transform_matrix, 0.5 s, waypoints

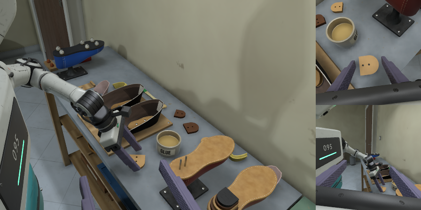R 315 -71 1153, -12 99 -7, 99 11 -13, 128. L 401 244 830, 48 -15 -87, -30 -95 0, 77. Camera 270 -348 1522, 25 75 -61, 96 -29 4
right matrix: 0.125 0.985 -0.117 0.315 0.084 0.107 0.991 -0.071 0.989 -0.133 -0.070 1.153; gripper: 0.128
left matrix: 0.826 -0.297 0.479 0.401 -0.259 -0.955 -0.145 0.244 0.500 -0.004 -0.866 0.830; gripper: 0.077

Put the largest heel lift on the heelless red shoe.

left matrix: 0.826 -0.299 0.479 0.401 -0.261 -0.954 -0.146 0.243 0.500 -0.004 -0.866 0.818; gripper: 0.037
